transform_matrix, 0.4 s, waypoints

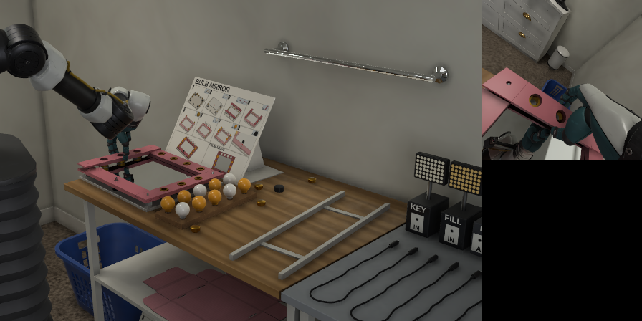R 484 -542 53, 0 0 -100, 97 24 0, 43, tips 14 17 124, 24 75 125, 6 75 125, -10 43 56, -22 42 51. Base. Camera -1560 79 779, 83 -44 -34, -47 -88 -1
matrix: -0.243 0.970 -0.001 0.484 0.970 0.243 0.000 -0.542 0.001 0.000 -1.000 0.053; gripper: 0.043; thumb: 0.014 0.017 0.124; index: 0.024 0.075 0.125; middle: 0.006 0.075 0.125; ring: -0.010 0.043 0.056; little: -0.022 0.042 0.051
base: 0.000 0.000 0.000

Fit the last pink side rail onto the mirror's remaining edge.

matrix: -0.244 0.970 -0.001 0.485 0.970 0.244 0.000 -0.542 0.001 -0.001 -1.000 0.050; gripper: 0.029; thumb: 0.019 0.061 0.108; index: 0.021 0.053 0.119; middle: 0.005 0.054 0.118; little: -0.021 0.042 0.051
